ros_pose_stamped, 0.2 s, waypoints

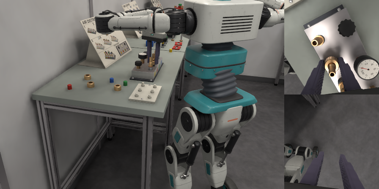R 300 -399 1028, 0 0 -100, -5 -100 0, 40. L 307 204 933, 0 1 -100, 84 55 1, 35. Base. Camera -928 835 1390, 82 -38 -43, -41 -91 2
right_pose: {position: {x: 0.2996, y: -0.3993, z: 1.0278}, orientation: {x: -1.000, y: 0.023, z: 0.000, w: 0.001}}
right_gripper: {position: 0.0395}
left_pose: {position: {x: 0.3071, y: 0.2039, z: 0.9333}, orientation: {x: -0.475, y: -0.880, z: -0.005, w: 0.004}}
left_gripper: {position: 0.0346}
base: {forward: 0.0000, left: 0.0000, turn_left: 0.000}

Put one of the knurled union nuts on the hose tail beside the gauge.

right_pose: {position: {x: 0.2996, y: -0.3993, z: 1.0277}, orientation: {x: -1.000, y: 0.023, z: 0.000, w: 0.000}}
left_pose: {position: {x: 0.3071, y: 0.2040, z: 0.9333}, orientation: {x: -0.474, y: -0.881, z: -0.005, w: 0.004}}
left_gripper: {position: 0.0512}
